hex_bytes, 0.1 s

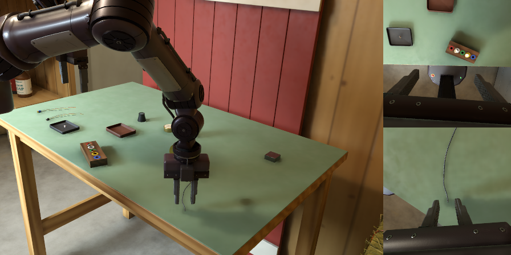R 6 538 791, 0 100 0, 100 0 7, 30. L -355 336 1101, 0 100 0, 71 0 -71, 110. Camera 573, 2 39 92, 100 -4 0

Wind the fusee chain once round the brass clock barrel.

7DF7D87397F67F98005CA800800800800800800000
